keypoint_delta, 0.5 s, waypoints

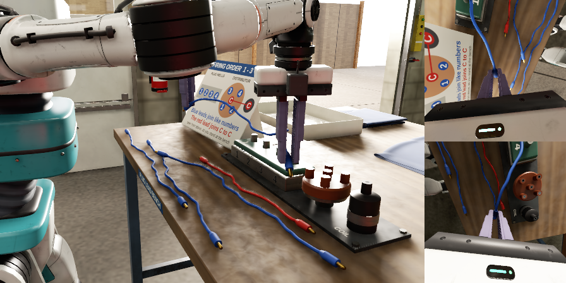R 144 225 665, 2 100 3, 100 -2 3, 14. L -77 224 1194, 4 100 -1, -70 2 -72, 14. Base. Camera 380, 0 28 96, 100 0 0

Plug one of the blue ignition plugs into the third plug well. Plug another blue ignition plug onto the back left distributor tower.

R554465480547470607518471593 L548465440610470462581471450 B500500500
